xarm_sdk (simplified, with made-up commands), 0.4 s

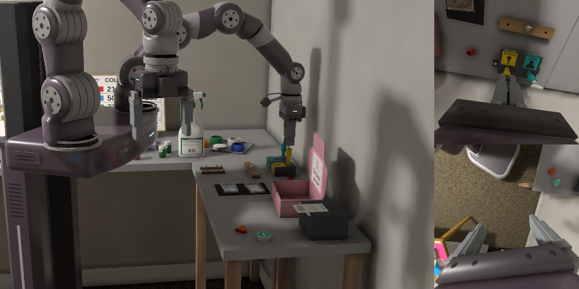R 309 -274 1007, -1 0 -100, 77 64 0, 94. L 478 439 815, 1 -1 -100, -39 92 -1, 8. Base. Camera 692 -1314 1288, -24 93 -27, 97 25 1
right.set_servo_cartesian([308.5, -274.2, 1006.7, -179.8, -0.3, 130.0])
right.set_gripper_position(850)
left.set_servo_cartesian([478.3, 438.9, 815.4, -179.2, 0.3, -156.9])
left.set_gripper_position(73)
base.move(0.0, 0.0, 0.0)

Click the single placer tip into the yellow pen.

right.set_servo_cartesian([308.4, -274.7, 1006.7, -179.8, -0.3, 130.0])
left.set_servo_cartesian([476.9, 437.7, 796.4, -179.2, 0.4, -156.9])
left.set_gripper_position(0)
base.move(-0.1, -0.1, 0.0)
